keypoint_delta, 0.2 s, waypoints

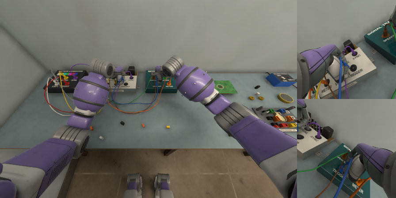R 56 447 456, -8 100 5, -15 -6 99, 1, tips 17 35 107, 19 57 109, 7 46 62, -10 43 55. L -162 449 453, 7 100 6, -1 6 -100, 1, tips 17 -36 106, 19 -57 109, 6 -46 62, -10 -43 55. Base. Head 0 55. Camera 1324, 0 82 57, 100 0 0

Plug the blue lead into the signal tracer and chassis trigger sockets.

R501500500498500505500501496t501508496i501492496m500500500r500500500 L511499500500500504500500496t502493497i501508496m500500500r500500500 B501500500
